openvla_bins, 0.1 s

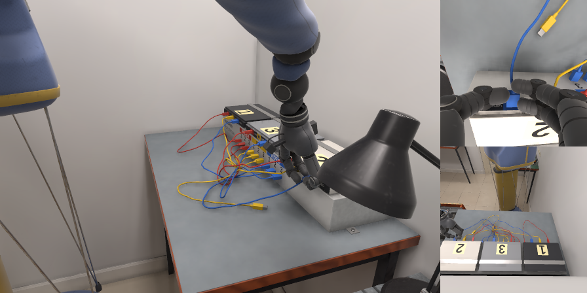R 212 84 751, 26 80 54, -33 -45 83, 6, tips 0 -18 160, 15 6 162, -15 16 162. Camera 464, -1 -93 -36

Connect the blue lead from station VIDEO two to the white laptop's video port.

128 128 128 121 127 129 0 128 128 128 128 128 128 128 128 128
